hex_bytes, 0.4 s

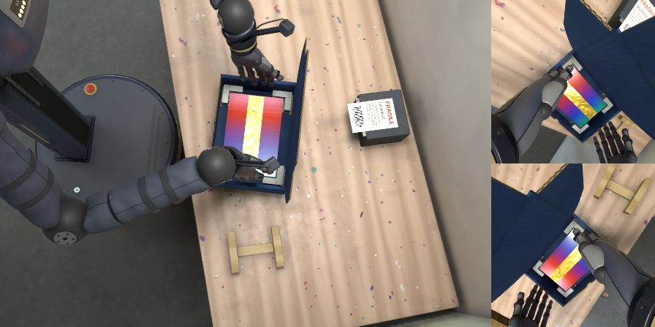R 23 1104 299, 21 52 83, 17 81 -56, 30, tips 56 104 74, 27 144 96, 4 155 100, -17 145 97, -40 123 85. L 34 1104 394, 1 52 -85, -29 -81 -50, 31, tips 55 -104 74, 27 -143 97, 4 -156 99, -17 -144 99, -40 -123 85. Base. Camera 1266, 1 98 21, 100 -1 0

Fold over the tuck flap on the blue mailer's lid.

7BF7A78196FA6CB4D5AFD8008008008008008008017FB80E8008008008008008008059B576B88E647AEBAF58008008008008008007FF81B81B7FF80D7F6800800800800800800
